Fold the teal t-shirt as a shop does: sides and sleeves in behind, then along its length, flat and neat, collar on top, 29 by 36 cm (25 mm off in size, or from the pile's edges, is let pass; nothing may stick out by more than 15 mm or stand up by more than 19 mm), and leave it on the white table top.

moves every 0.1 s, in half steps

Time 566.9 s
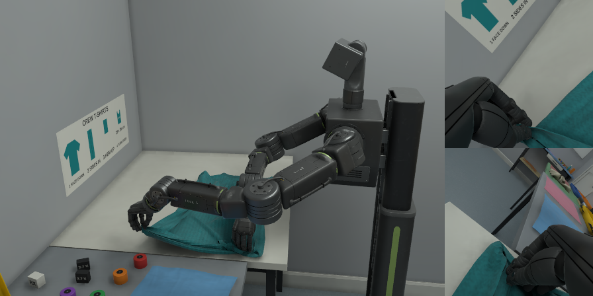C520 R518690540498600495475495403000t512535606i518541605m503540605r490538602l477540592e546642636 L436672548488599509580515441000t512468604i518459605m503460606r489462602l477460592e526628499

Rt506536481i497482491m501493495
Rt507537478i497480489m501492495
Rt507534479
Rt506532480
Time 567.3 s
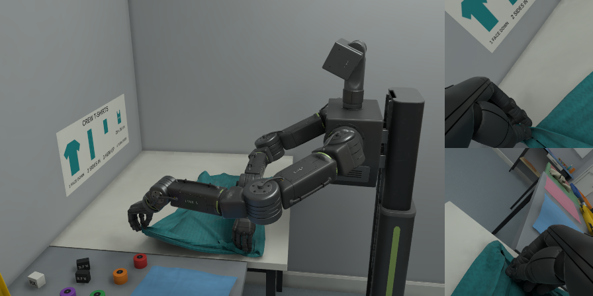C520 R518690540498600495475495403000t512542604i518541605m506542605r490538602l477540592e546642636 L436672548488599509580515441000t512468604i518459605m503460606r489462602l477460592e526628499

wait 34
Ri497482491
Rt504525486i497486493m498494497r499504501l498503501
Rt501503497i499502499m498507500r499512502l497512502
Rt500479501i500518501m498519501r499521502l498520501
Rt501473501i499520501m499521501r499520501l501520500
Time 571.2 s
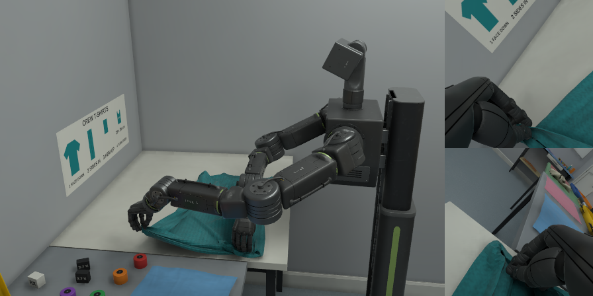C520 R519690540498600495475495403000t511542603i519545605m504547604r489548603l474550593e546642636 L436672548488599509580515441000t512468604i518459605m503460606r489462602l477460592e526628499

Rt501474502i500515500m500519500r501513499
Rt500485500i499510499m500513499r501507498l501506499
Rt500494500m500509500r501504499l501504499
hold
